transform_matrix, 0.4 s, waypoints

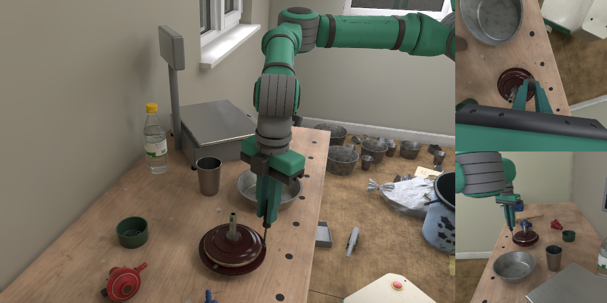R 25 633 133, 0 0 -100, -97 -23 0, 17. Camera -455 1011 637, 75 -43 -50, -50 -87 1
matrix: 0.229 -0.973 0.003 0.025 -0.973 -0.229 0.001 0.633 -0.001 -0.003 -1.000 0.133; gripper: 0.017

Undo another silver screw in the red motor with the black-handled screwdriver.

matrix: -0.590 -0.807 -0.003 0.023 -0.807 0.590 -0.003 0.632 0.004 0.000 -1.000 0.133; gripper: 0.008
